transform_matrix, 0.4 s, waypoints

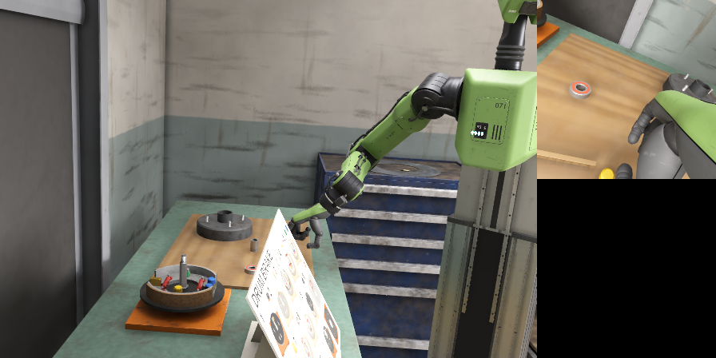R 316 -396 876, 14 3 -99, 36 -93 2, 16, tips 17 25 106, 17 68 108, 7 43 74, -10 40 66. Base. Camera 1432 374 1380, -76 -61 -22, -64 77 6
matrix: 0.923 0.360 0.137 0.316 0.359 -0.933 0.035 -0.396 0.141 0.017 -0.990 0.876; gripper: 0.016; thumb: 0.017 0.025 0.106; index: 0.017 0.068 0.108; middle: 0.007 0.043 0.074; ring: -0.010 0.040 0.066
base: 0.000 0.000 0.000

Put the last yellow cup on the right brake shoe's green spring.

matrix: 0.909 0.396 0.129 0.310 0.391 -0.918 0.058 -0.391 0.142 -0.002 -0.990 0.866; thumb: 0.016 0.025 0.106; middle: 0.007 0.043 0.075
